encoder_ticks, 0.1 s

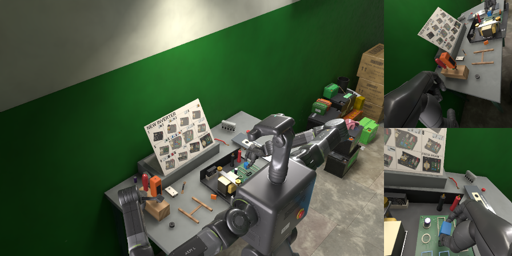R joints 52 91 -81 130 28 -45 104, 371 -359 99, 17 30 -94, 87 -50 0, 12, tips 15 28 124, 15 65 125, 7 45 63, -10 43 56, -22 42 51. L joints 127 90 -115 118 107 -65 -18, 365 341 274, 0 0 -100, -70 71 0, 27, tips 16 -18 107, 16 -76 107, 6 -43 74, -10 -40 66, -21 -39 60. Torso joints 364. Base. Camera -477 882 1375, 59 -57 -57, -70 -71 -1
2637,3086,1128,3523,2363,1532,3236,12,15,28,124,15,65,125,7,45,63,-10,43,56,-22,42,51,3496,3067,740,3386,3268,1306,1841,27,16,-18,107,16,-76,107,6,-43,74,-10,-40,66,-21,-39,60,364,0,0,2048

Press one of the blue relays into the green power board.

2604,3145,1106,3526,2351,1668,3158,0,16,49,117,18,45,119,7,44,63,-10,43,56,-22,42,50,3496,3067,740,3386,3268,1306,1841,27,16,-18,107,17,-77,107,6,-44,73,-10,-40,66,-21,-39,60,364,0,0,2048
